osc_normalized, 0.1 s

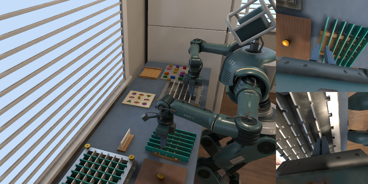R 310 -50 46, 0 1 -100, -100 -1 0, 3. L 363 474 80, 0 0 -100, -7 -100 0, 17. Base. Camera 212 1241 799, 28 -81 -51, -95 -32 -1

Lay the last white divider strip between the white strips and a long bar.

[0.000, -0.004, 0.001, 0.008, -0.003, 0.000, 0.74, 0.000, 0.000, 0.000, 0.000, 0.000, 0.000, 0.69, 0.000, 0.000, 0.000]
